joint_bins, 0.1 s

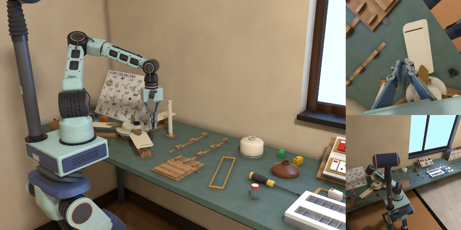R joints -56 56 -86 122 60 71 60, 410 -42 131, -3 0 -100, -88 48 3, 9. Torso joints 322. Base. Camera -651 -1167 689, 69 65 -31, 67 -74 -3

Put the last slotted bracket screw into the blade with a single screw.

116 131 129 126 132 128 141 13 129 128 128 128
